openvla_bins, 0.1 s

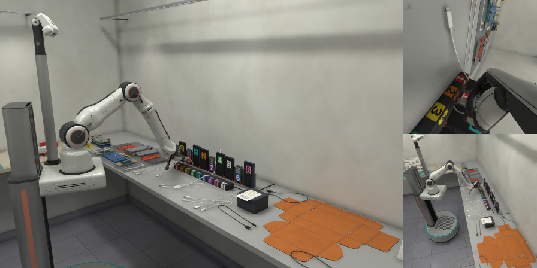R -108 173 2179, 72 32 62, -63 -10 77, 0, tips 24 57 155, 26 75 157, 10 64 89, -15 61 79, -32 60 72. Base. Camera 1538, -1 -97 -24

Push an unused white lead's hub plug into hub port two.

129 128 126 143 128 122 0 128 128 128 128 128 128 128 128 128 128 128 128 128 128 128 128 128 128
